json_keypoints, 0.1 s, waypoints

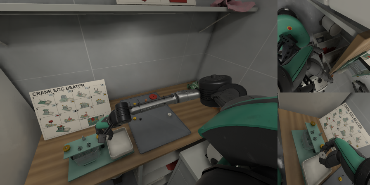R 417 -92 1011, 0 -1 -100, 86 52 -1, 18, tips 15 29 124, 25 61 126, 7 63 125, -10 43 56, -22 42 51. L 275 231 834, 37 -91 18, -12 15 98, 96, tips 15 12 123, 21 -106 124, 4 -106 125, -13 -107 122, -28 -104 102. Base. Head -34 36. Camera 74 -49 1502, 67 -45 -59, -56 -83 0
{"right": {"points": [417.3, -91.5, 1131.0, 400.4, -102.1, 1011.1, 433.2, -82.2, 1010.8], "thumb": [14.7, 28.7, 124.2], "index": [24.6, 61.4, 125.6], "middle": [6.6, 62.9, 125.0], "ring": [-10.0, 43.2, 55.7], "little": [-21.8, 41.7, 51.0]}, "left": {"points": [230.7, 340.0, 812.4, 268.3, 239.4, 891.4, 282.0, 222.0, 777.5], "thumb": [15.1, 12.0, 123.1], "index": [21.1, -105.7, 124.2], "middle": [4.0, -106.2, 125.3], "ring": [-12.5, -106.9, 121.5], "little": [-28.1, -104.4, 102.2]}, "base": [0.0, 0.0, 0.000], "head": [-0.592, 0.630]}

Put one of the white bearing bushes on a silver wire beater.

{"right": {"points": [470.2, 23.9, 1156.0, 459.4, 16.4, 1036.0, 480.5, 29.1, 1035.9], "thumb": [16.6, 43.0, 120.2], "index": [22.5, 53.4, 123.2], "middle": [6.4, 57.0, 122.9], "ring": [-10.3, 42.8, 55.8], "little": [-21.2, 40.8, 51.6]}, "left": {"points": [231.2, 340.2, 811.0, 267.3, 239.8, 890.9, 281.8, 221.6, 777.2]}, "base": [0.2, 0.2, 0.000], "head": [-0.589, 0.623]}
